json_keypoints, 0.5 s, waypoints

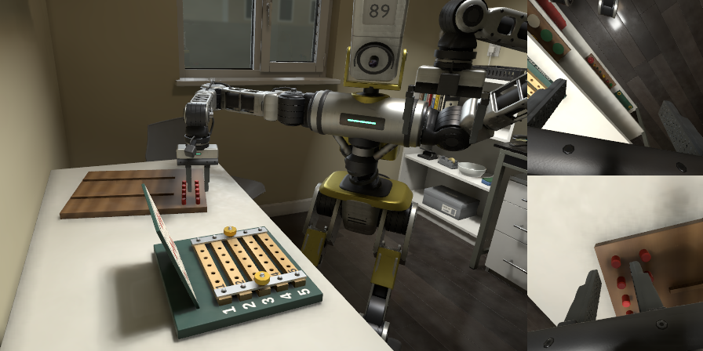R 296 -398 70, 0 0 -100, 60 -80 1, 36. L 317 192 321, 0 0 -100, 0 100 0, 110. Base. Camera 1116 202 486, -84 -41 -35, -45 89 4
{"right": {"points": [295.4, -397.8, 190.2, 279.0, -376.2, 70.0, 312.4, -420.6, 70.3]}, "left": {"points": [316.8, 191.7, 441.4, 316.7, 256.5, 321.3, 316.9, 126.5, 321.5]}, "base": [0.0, 0.0, 0.000]}

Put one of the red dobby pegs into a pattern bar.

{"right": {"points": [296.3, -399.5, 154.2, 284.1, -383.5, 34.1, 309.0, -416.8, 34.3]}, "left": {"points": [316.6, 191.3, 441.5, 316.5, 256.1, 321.4, 316.6, 126.1, 321.6]}}
